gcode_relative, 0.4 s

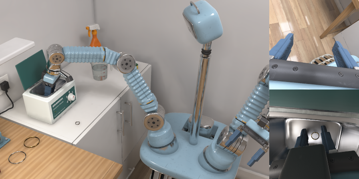R 328 -644 91, 8 -28 -96, -96 -28 0, 33. L 352 253 115, 61 -42 -68, -48 -87 11, 94. Camera 1245 274 921, -75 -37 -55, -45 89 0

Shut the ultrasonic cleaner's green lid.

T1 G91 G1 X5.4 Y0.8 Z63.2 A-7.2 B-1.2 C-2.0 S33.4
